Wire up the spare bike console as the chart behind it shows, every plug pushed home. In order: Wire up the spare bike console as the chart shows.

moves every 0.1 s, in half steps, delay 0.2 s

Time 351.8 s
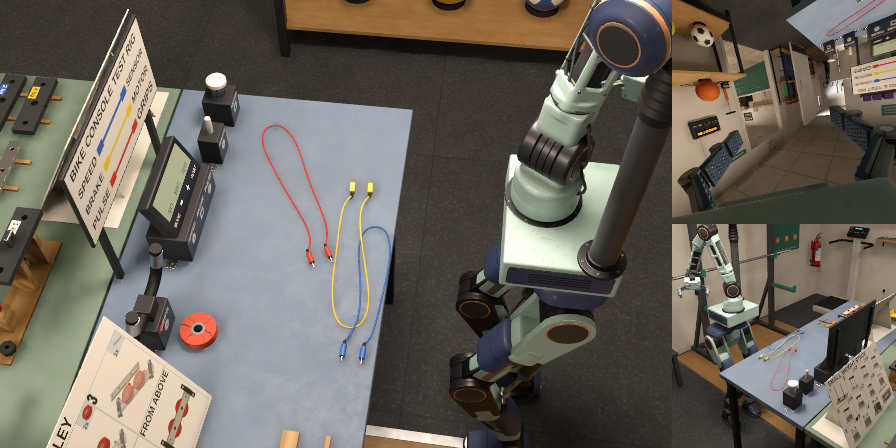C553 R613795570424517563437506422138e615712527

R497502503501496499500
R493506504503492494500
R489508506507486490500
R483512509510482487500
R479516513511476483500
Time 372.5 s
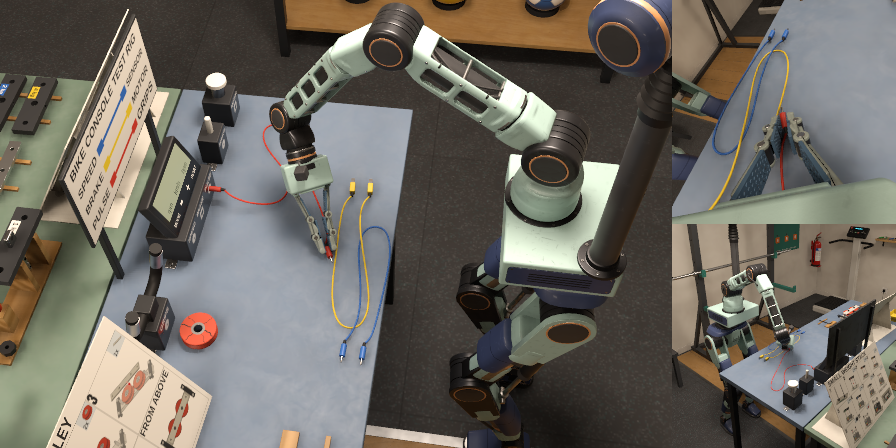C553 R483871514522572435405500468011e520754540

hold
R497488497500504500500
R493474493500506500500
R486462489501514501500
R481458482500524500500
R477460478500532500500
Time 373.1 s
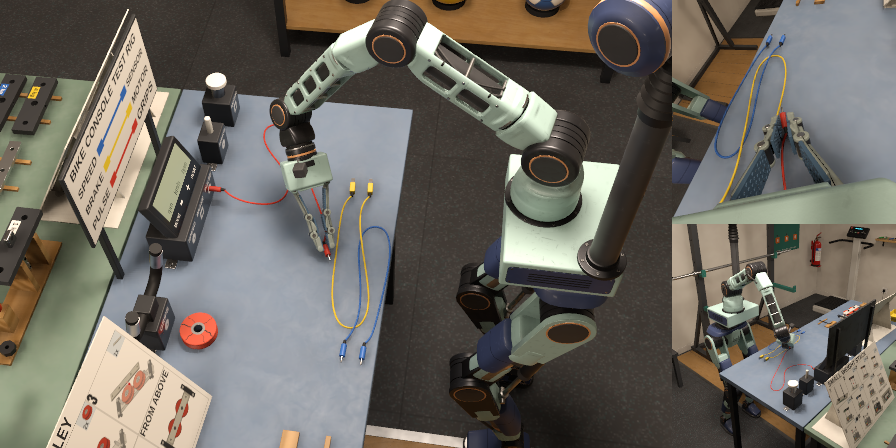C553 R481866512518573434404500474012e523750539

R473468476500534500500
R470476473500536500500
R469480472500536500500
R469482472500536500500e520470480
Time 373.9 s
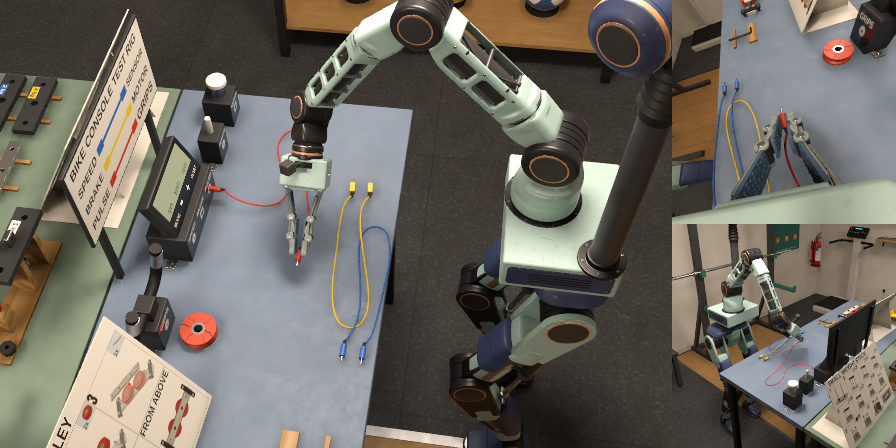C553 R469855501482573434404500526011e533735533

R467490471500536500500
R467492473501536501500
R467494473501536501500
R466494472501536499500
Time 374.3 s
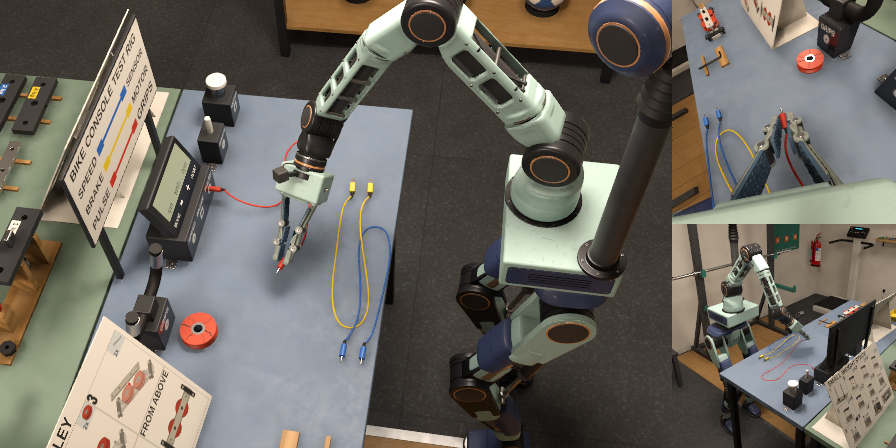C553 R460853494462572443417500555011e536731530

R464494473501536499500
R467494473501536501500
R467496473501536501500
R467498473501536499500
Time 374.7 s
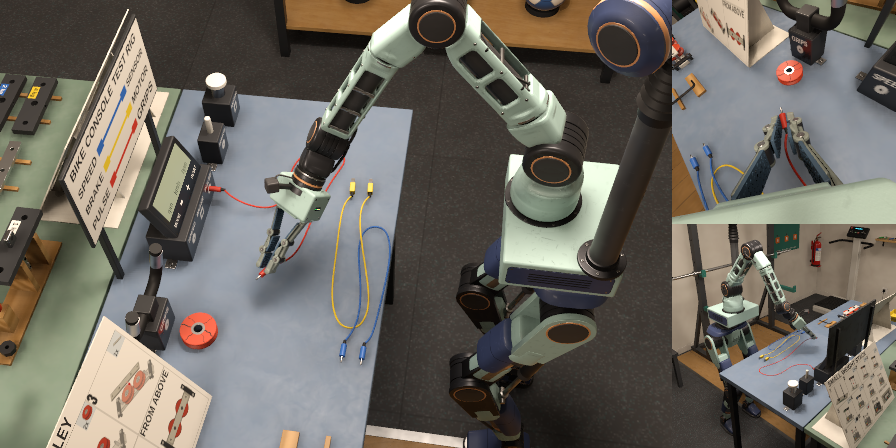C553 R454851488449572453432500573011e538728525

R466498475501538499500
R466498478501538501500e499494398
R463498478501538501500e502500378
R460496478504538501500e508506375
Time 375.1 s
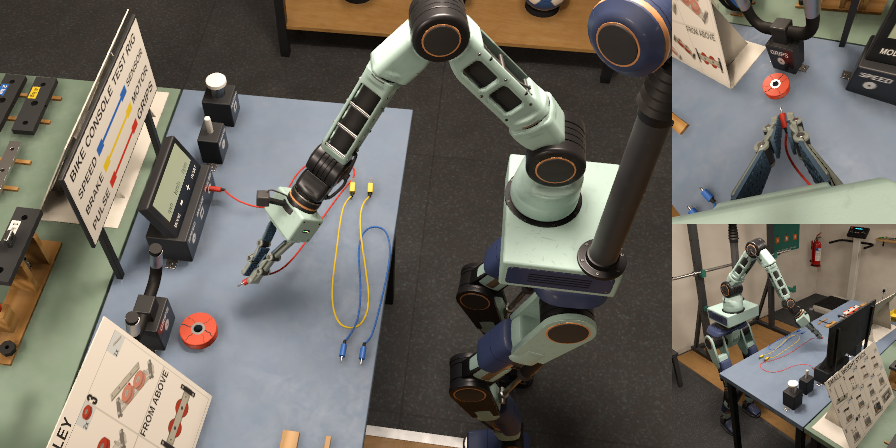C553 R447851482439573469455501589011e537728511

R460496480504540501500e512514380
R460496480503540503500e515522380
R459498479501538501500e518532380
R457496480501536501500e519540384
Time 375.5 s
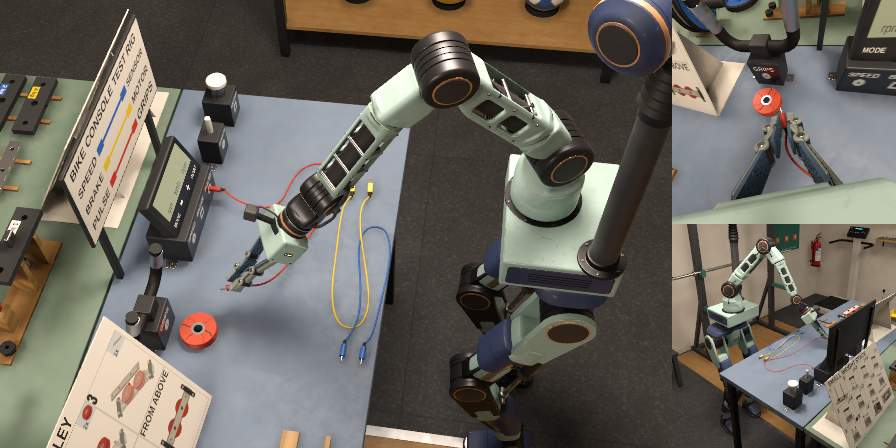C553 R439851477433573488482500598011e538730487

R457494480503536503500
R453496482501532504500
R453498485501526504500
R462500490501518501500
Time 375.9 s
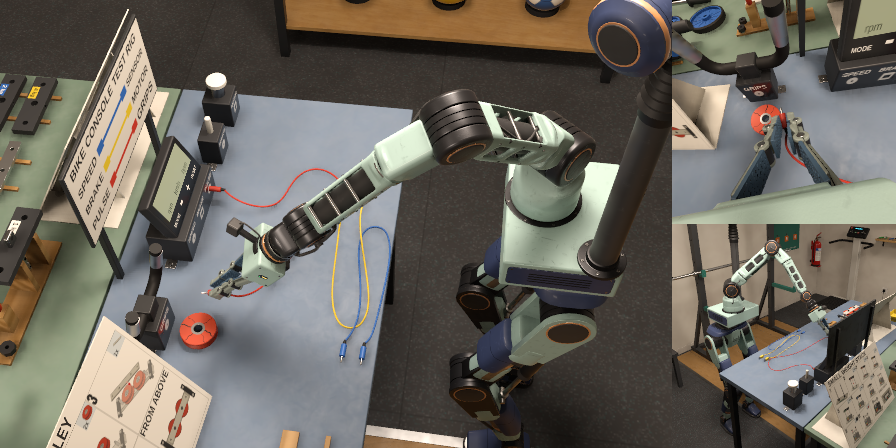C553 R430850472432573505507500600011e541739467

R475498495501508501500
R487498499
R494500500499500501500
hold
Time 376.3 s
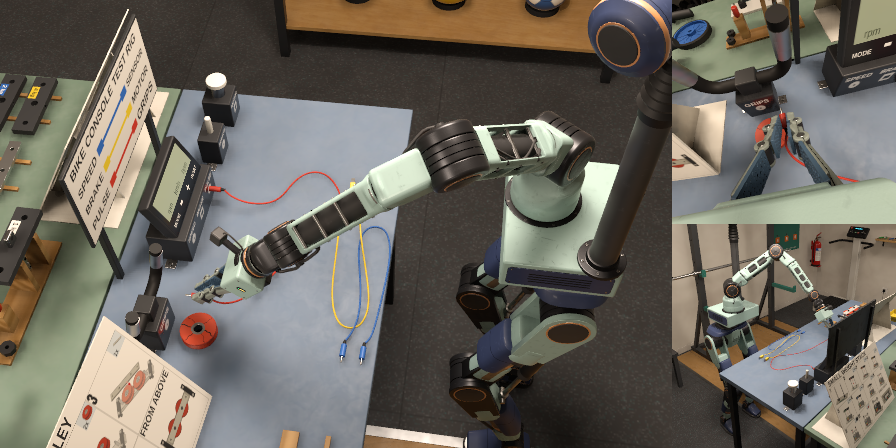C553 R424850471432573511516499599011e539744462

hold
hold
R496508490
R489520477
R481532465e484536482
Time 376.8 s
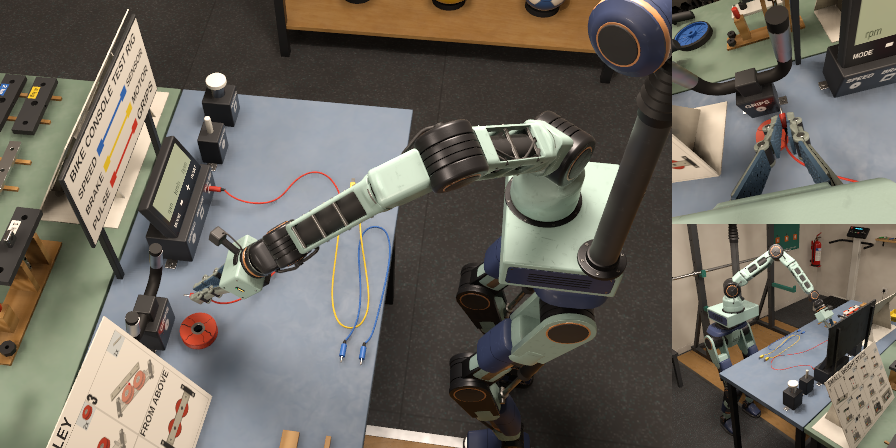C553 R423850471432572511516500599011e539745462

R477538458501500501500e481542482
R477534461e480540486
R479526470e482532493
R480514483e482518504
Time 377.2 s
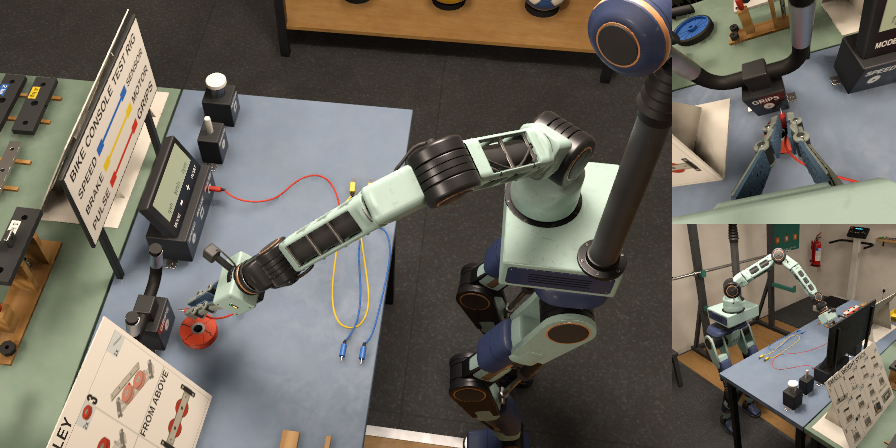C553 R419857463432572512516499599011e535754458

R482506496e483510511
R482502502e483506517
R483500503
R484500504
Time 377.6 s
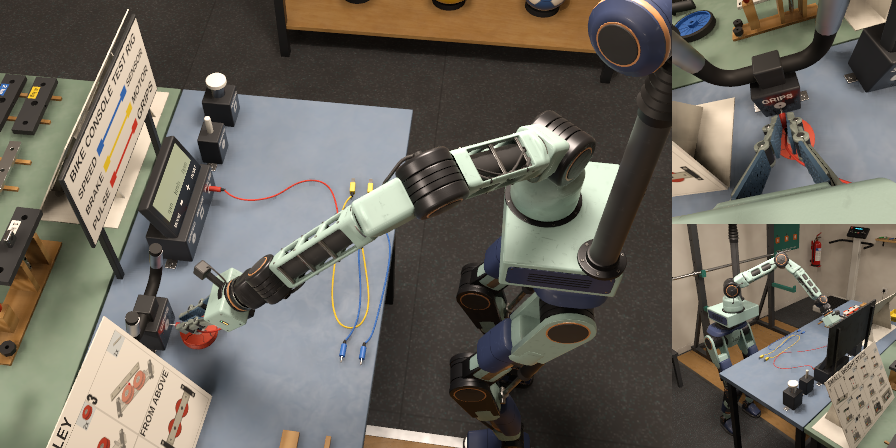C553 R415860460432572512516499599011e531757460

R487498501
R490500501
R493500501499500501500
hold
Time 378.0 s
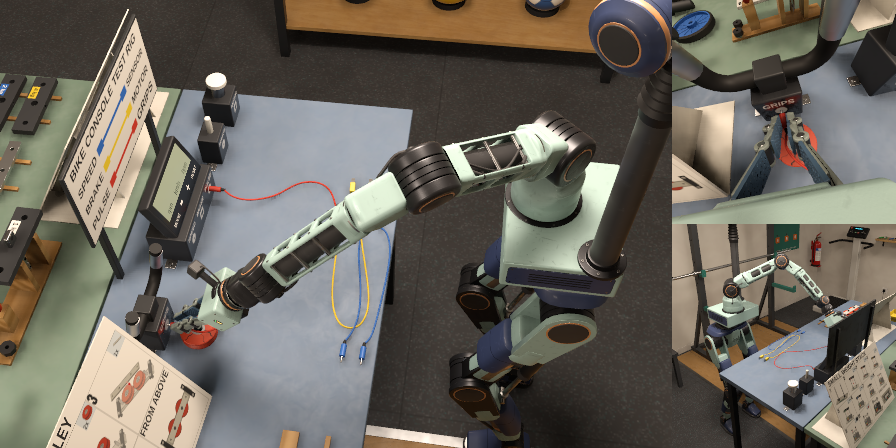C553 R413860460432573511516499599011e529757463

hold
hold
R489498503
R483498503e487504513
R480496503e486502517
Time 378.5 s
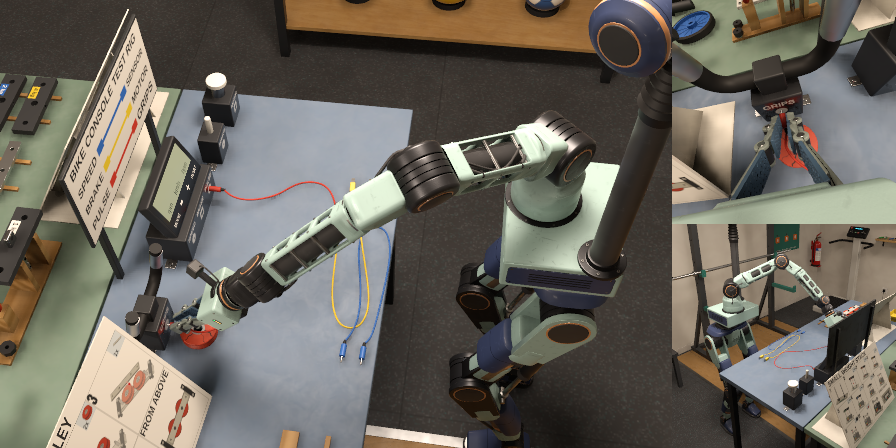C553 R412860460432573511516500599011e529757463

R479496504
R476496504
R475498506
R477498506
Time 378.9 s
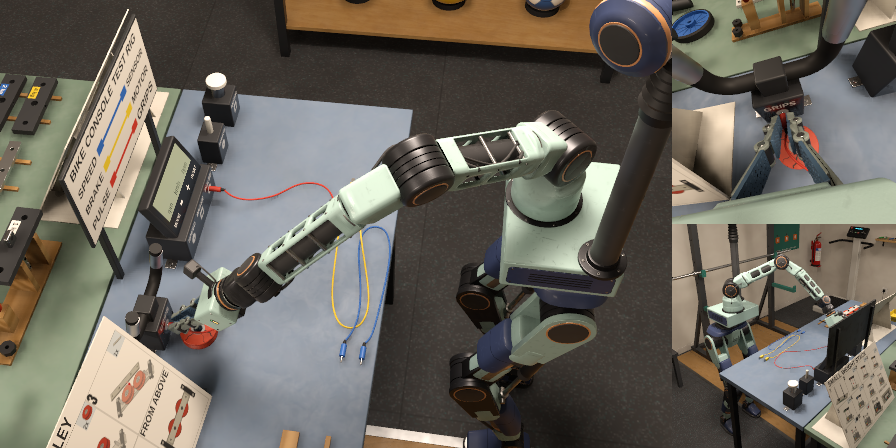C553 R411860460433573511516500599011e526757467

R475498506
hold
hold
hold
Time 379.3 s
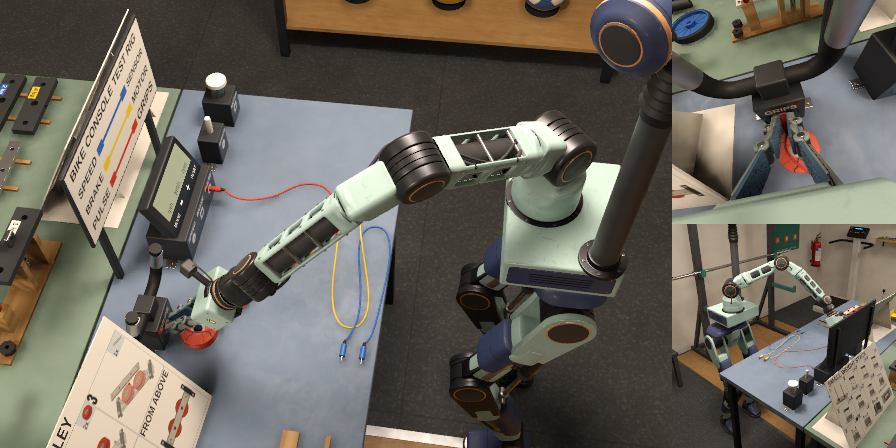C553 R410860460433574511516500599011e525757468

R487498504
R492498503
R499498501
R503498500
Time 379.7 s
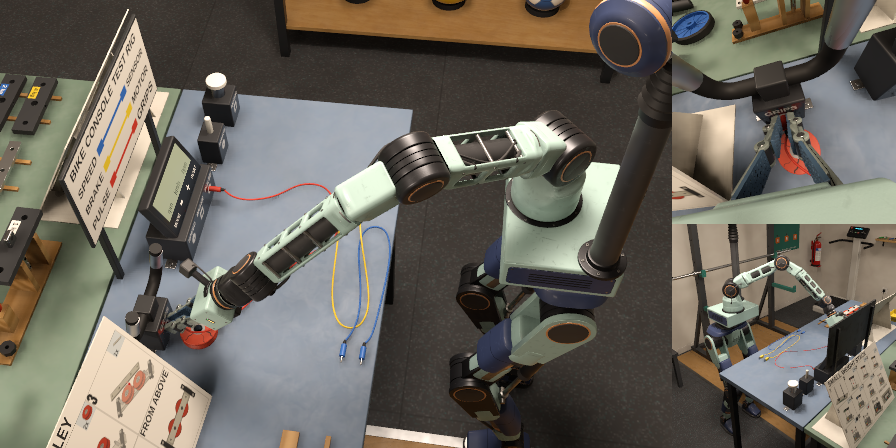C553 R410860460433573511516500599011e526757467

hold
hold
R501498501500500500521
hold
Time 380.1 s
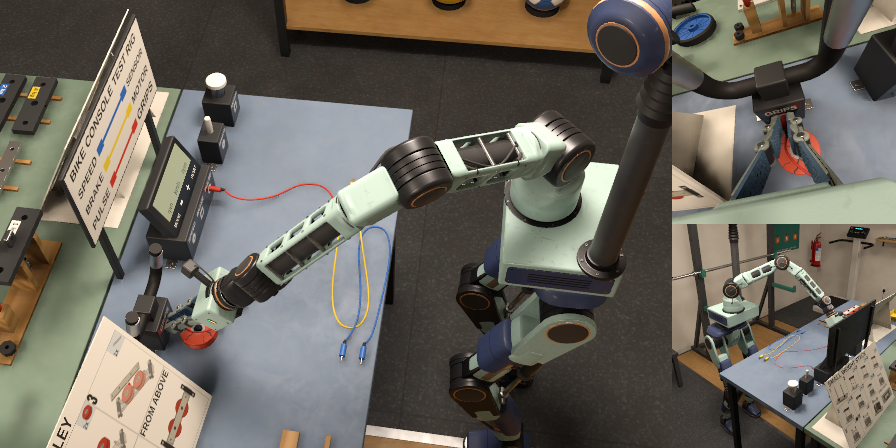C553 R410860460432572511516500599011e527757465

hold
hold
R501502499
hold
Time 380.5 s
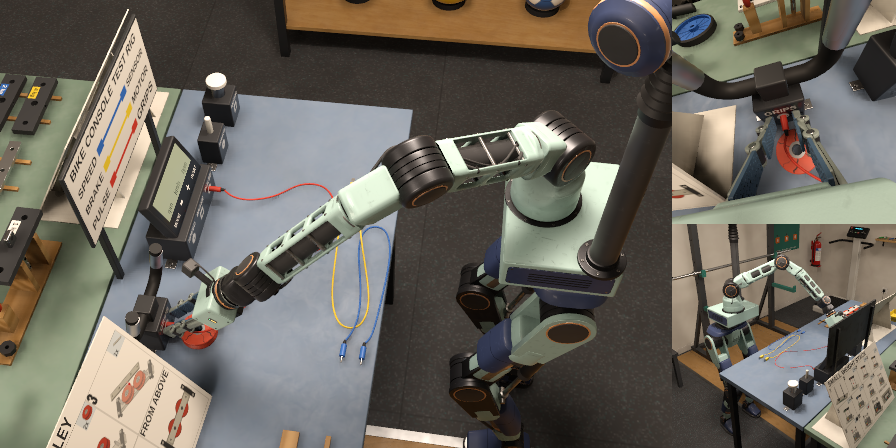C553 R410859461432572511516500599032e527757465

hold
hold
R510492504
R523480508500504500500
R541466518501510501500
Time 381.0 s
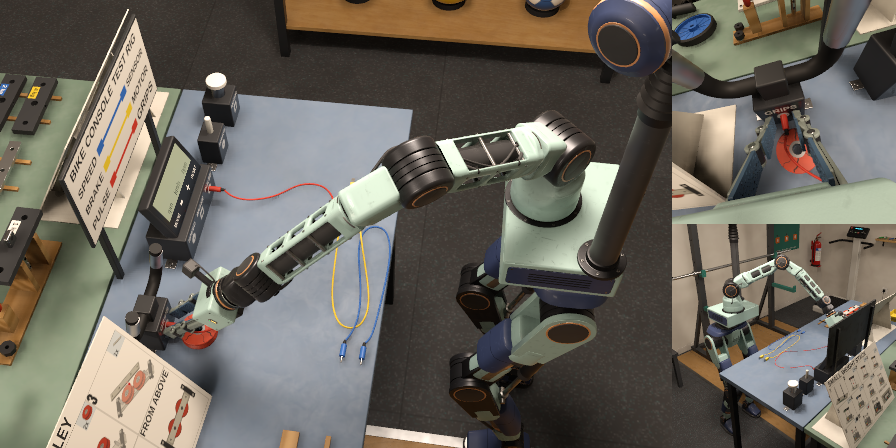C553 R411860460432572511516500599032e528756465

R557460531504516501500
R567462543506526503500
R568468553507532504500
R570472558507536504500
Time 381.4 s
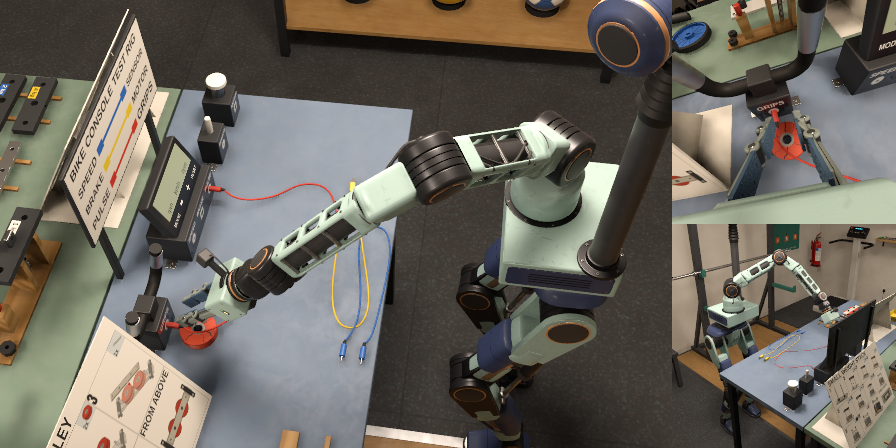C553 R421852465432571518525499597032e538748460

R570476560507538504500
R567480563507538504500
R567482563509536503500
R567484563509536503500
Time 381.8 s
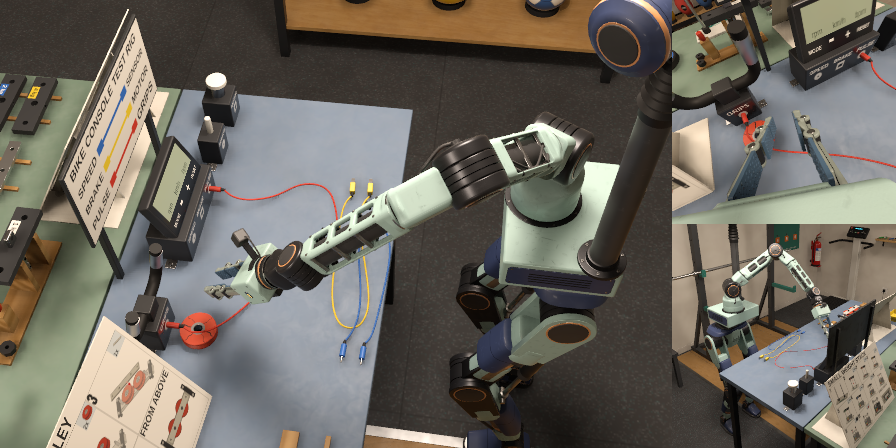C553 R436847478437568538549497587032e549744453

R567488563507536504500
R567490566507536504500
R567490566506536503500
R565492565506536503500
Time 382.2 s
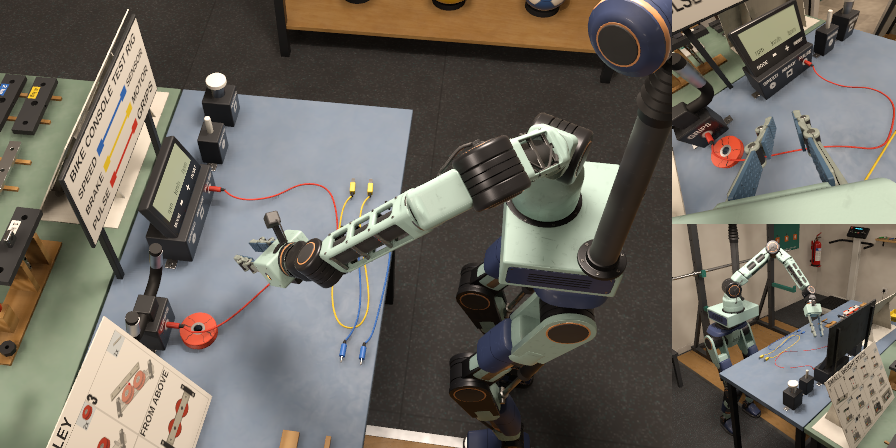C553 R451844492448564556570496571032e554742452

R567494566507538504500
R567496566507538504500e492496509
R565498567506538503500e485492518
R564498569506536503500
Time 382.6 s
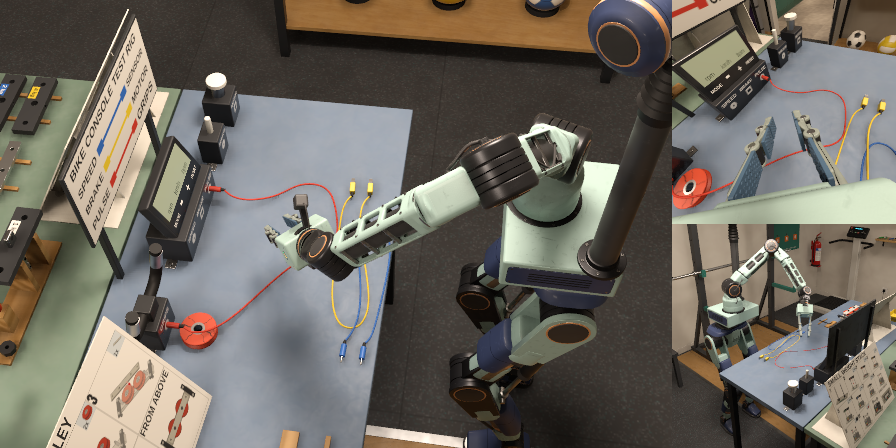C553 R466843506463561570587496549032e555740452

R565500567506536503500
R565502567507536504500e476500519
R563506567506536503500
R560512568506536503500
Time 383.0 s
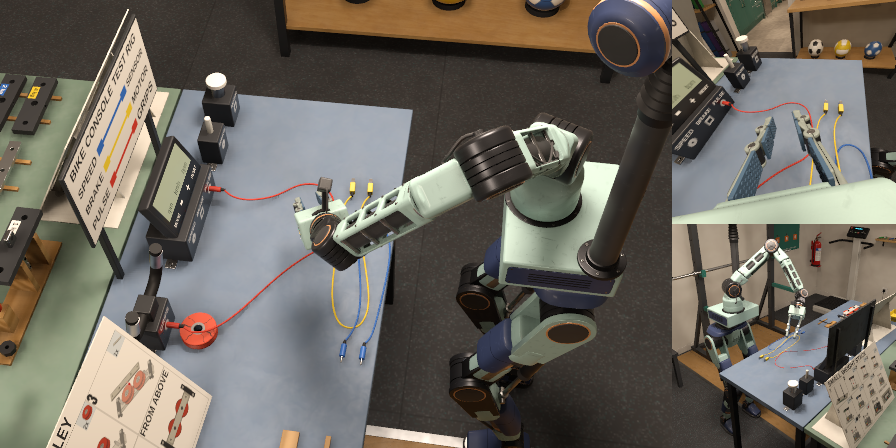C553 R480843521482557580597497524032e551740456

R558516563506532503500e463508523
R548520556504524501500
R537524548501516501500
R527522532
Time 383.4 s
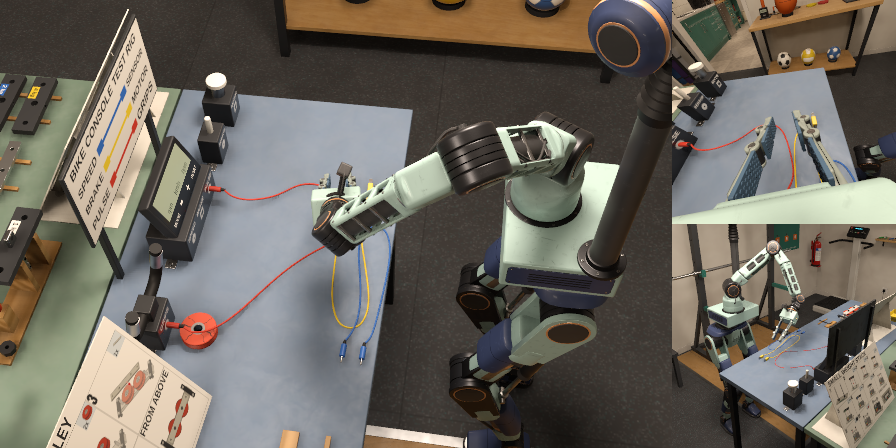C553 R493846536501554584600499499032e544741460

R513514518500504500500
R504506507
R501502501500500500500
R500500500
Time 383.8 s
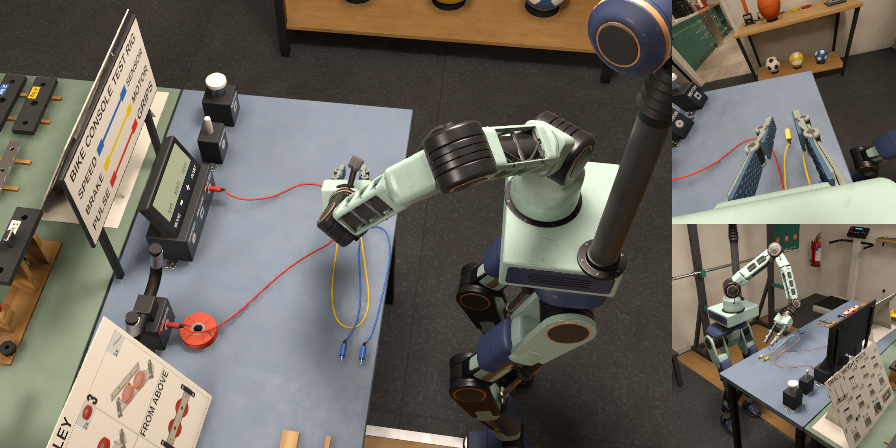C553 R498850542506553584600500493032e542743461

hold
hold
hold
R499516501
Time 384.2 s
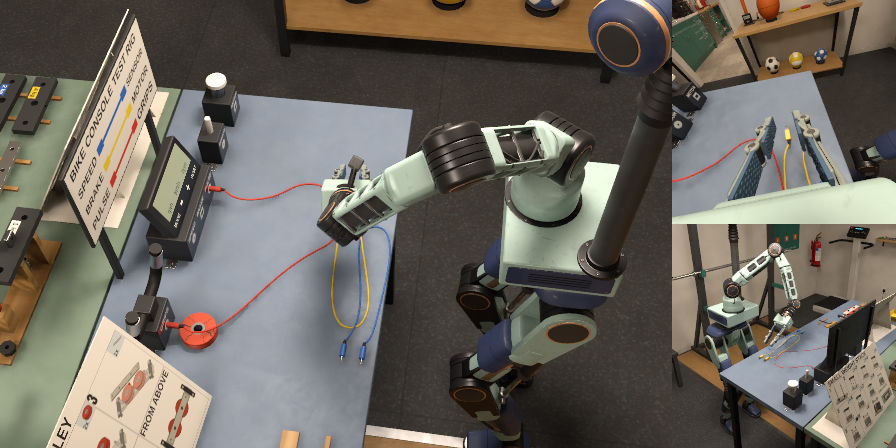C553 R498850542506553585600500493032e542743461

R496534501500502500500
R493552501e465538502
R492564503500502500500e458546506
R494564506e462548499
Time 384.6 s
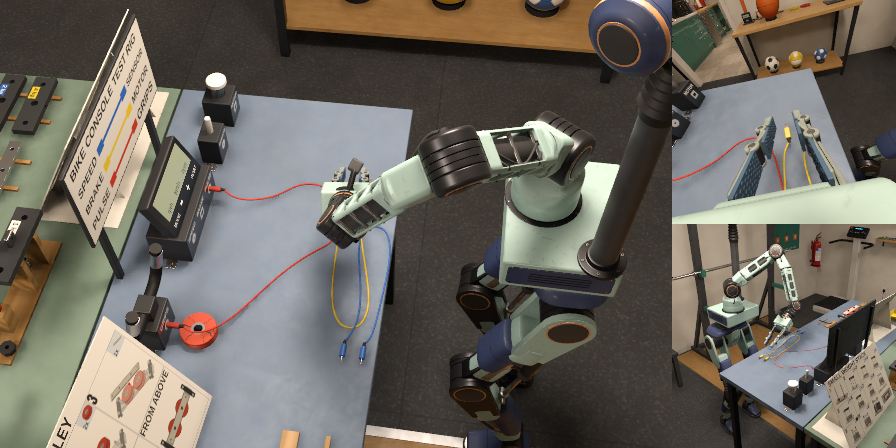C553 R497855542507553585600500492032e537749460

R496558507499502501500e470546496
R500542511
R503528514
R501514513
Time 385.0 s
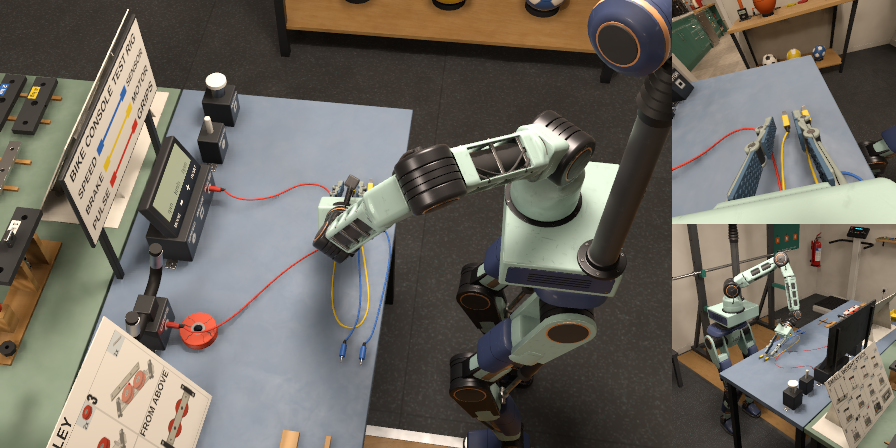C553 R496868544508553585600500490032e530759460

R501508510
hold
hold
hold
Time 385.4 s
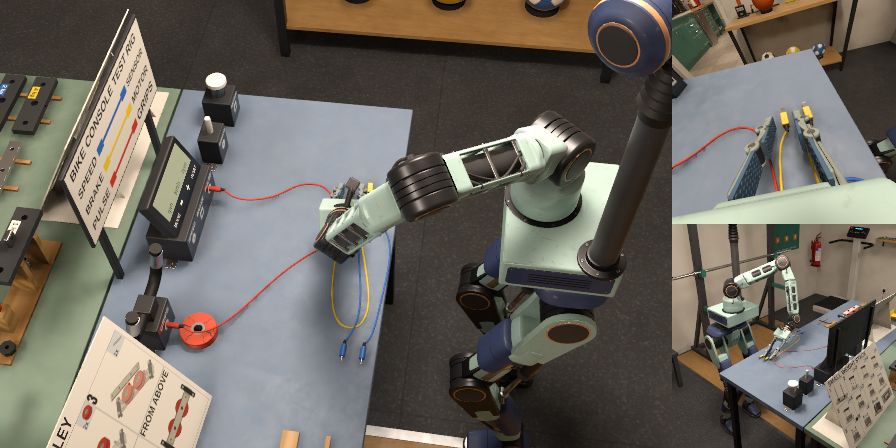C553 R496871546508553584600500490032e529760461

R500500500500500500468
hold
hold
hold
hold
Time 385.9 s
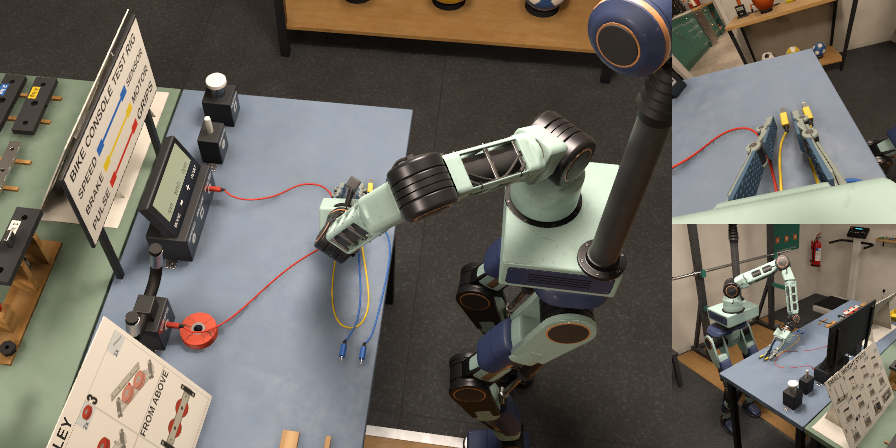C553 R496871546508553584600500490018e529760460

hold
hold
hold
R499488501501498499500
R496474504501496496500
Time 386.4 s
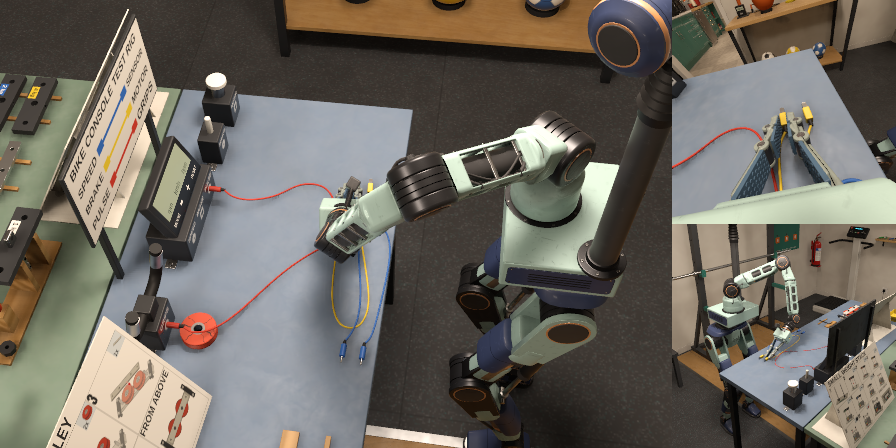C553 R496871546508553584600500491011e529760461

R492460509501490493500
R487454513503484486500e517470503
R486456514506478480500
R483464517507474479500
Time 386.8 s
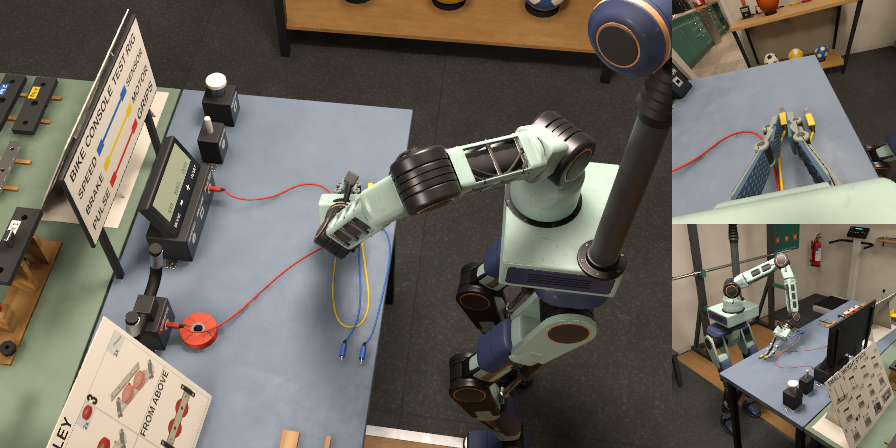C553 R495865548505552585600496496011e531754462

R482472521508474480500
R479476524508472477500
R476478524510472476500
R478480526511472477500
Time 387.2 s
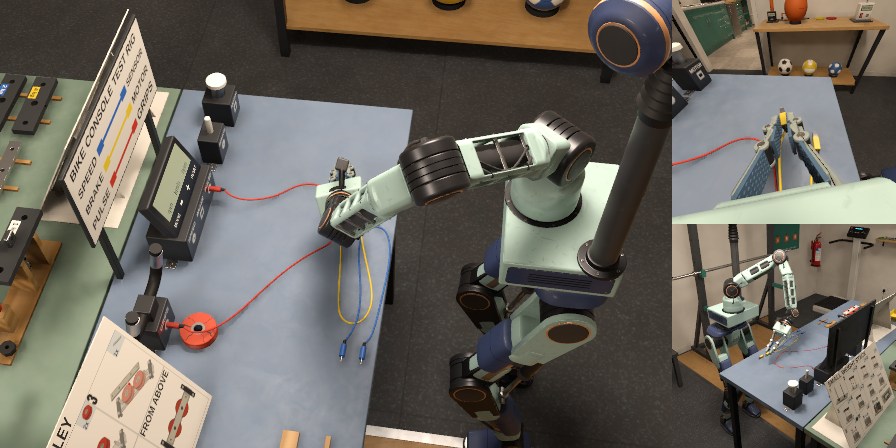C553 R491857552497547588597480515011e533752462

R476484527511472477500e503512486
R473488527510474479500e500516486
R473488530511474477500
R475490528513474479500
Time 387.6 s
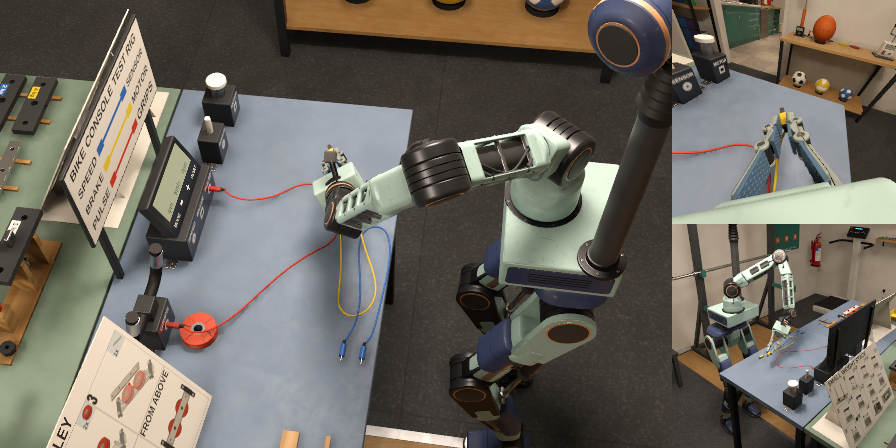C553 R486853558486542590587461532011e533754460

R473494527513474479500
R472494528514474477500
R470496530515474479500
R472498528514474480500
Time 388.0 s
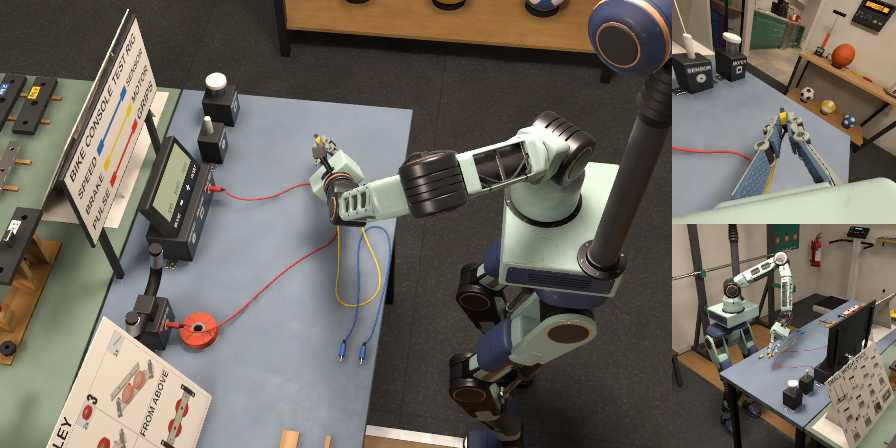C553 R480851564475536590571444543011e532759457

R472498528515474479500
R472500528517476480500
R469502528520476480500
R469502528518474479500
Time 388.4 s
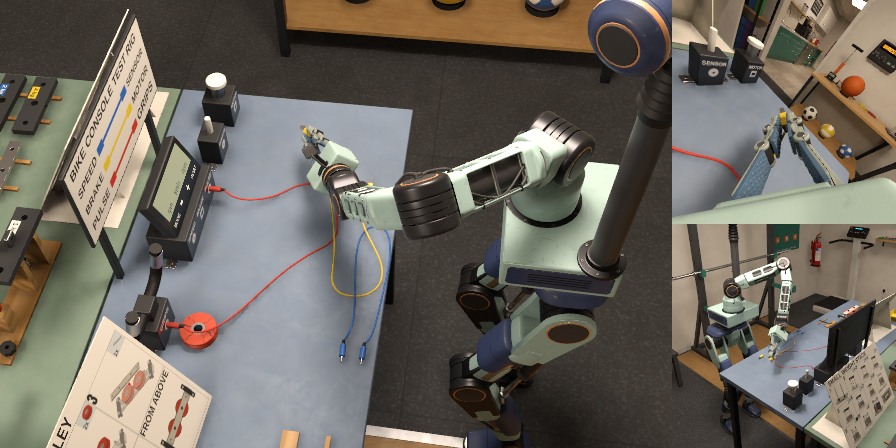C553 R474851571463531588552428547011e529769455

R469504528518474479500
R469504528520476480500
R468506527521476481500
R469506528521476481500
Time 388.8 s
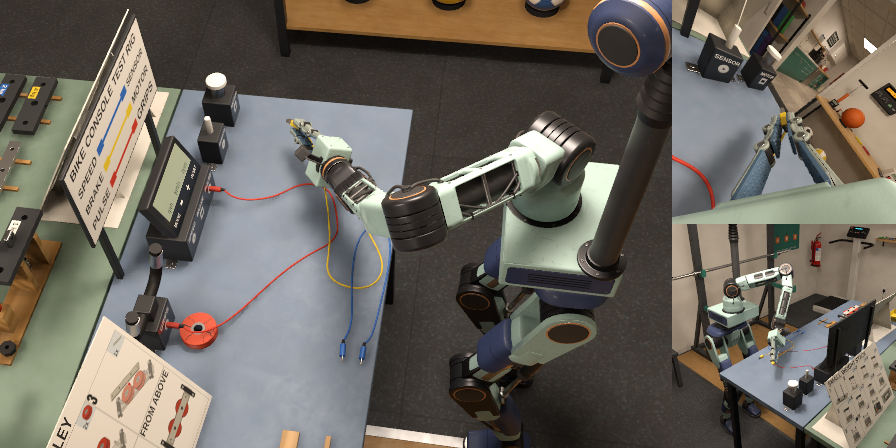C553 R467852577452525584531415543011e524777458

R470508527521478484500
R469508526523478483500
R466510526523478483500
R466512526524478484500
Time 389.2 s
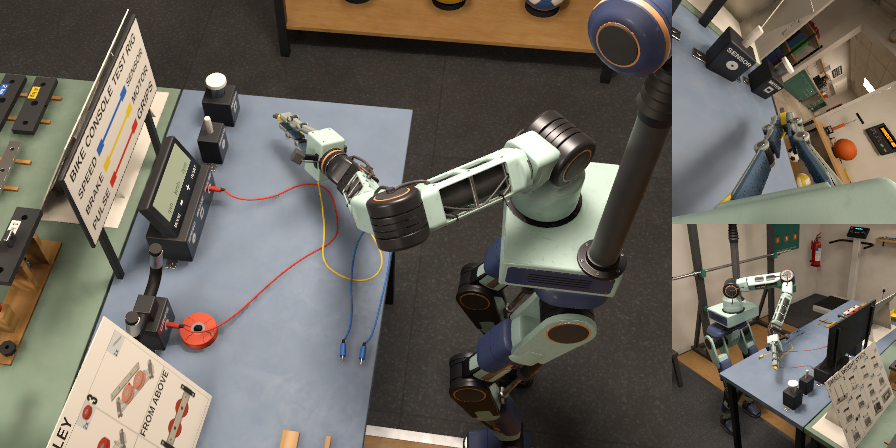C553 R460853583441518579512406531011e518786463

R468514524524478484500
R468516521525480486500
R466518520523482489500
R466520517518486490500
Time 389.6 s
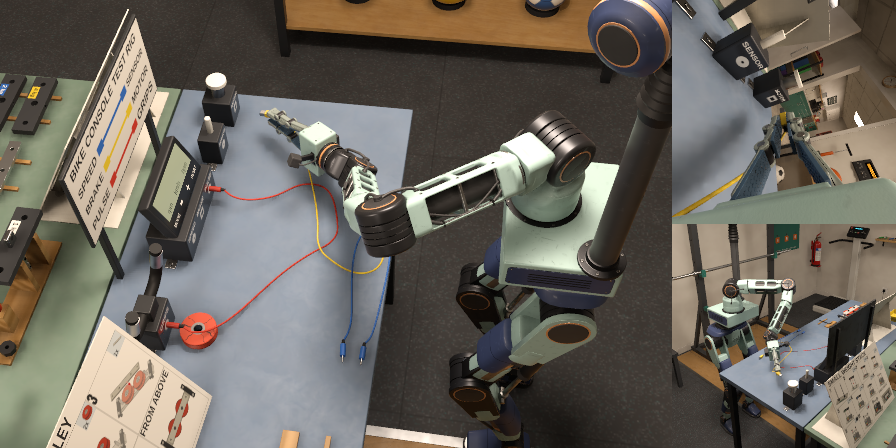C553 R452856589431512571496401514011e514799469

R473516513511492494500
R482512507
R492506503
hold
